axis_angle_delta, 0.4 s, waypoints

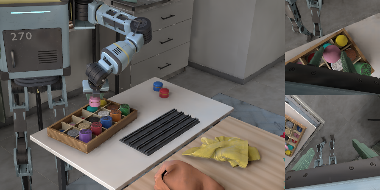R 385 -197 371, 0 0 -100, 0 -100 0, 110. L 318 250 115, -57 4 -82, 6 100 0, 49. Base. Camera 2035 0 1025, -86 24 -46, 25 97 3

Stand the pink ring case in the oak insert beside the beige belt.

right position: 0.0 0.0 0.0; rotation: 0.97 -0.23 -0.05 0.1
left position: 5.4 -8.2 -0.2; rotation: -0.59 -0.80 0.14 0.4; gripper: 4.7
base: 0.0 0.0 0.0
